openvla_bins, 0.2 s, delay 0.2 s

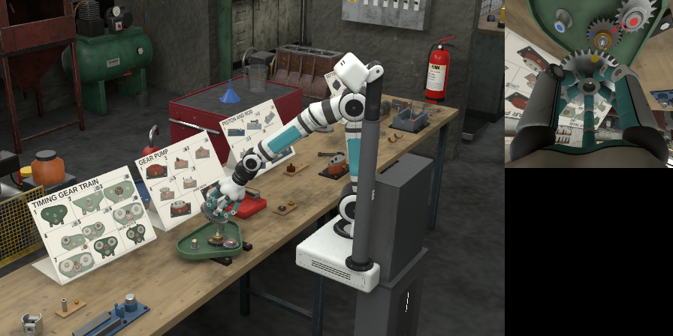R -128 150 2310, -53 71 46, -62 4 -78, 31, tips 0 -24 146, 23 -8 145, 14 19 145, -13 18 145, -22 -8 145. Base. Camera 1247, 0 -91 -41

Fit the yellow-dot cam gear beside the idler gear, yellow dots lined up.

126 129 125 128 127 128 26 128 128 128 128 128 128 128 128 128 128 128 128 128 128 128 128 128 128
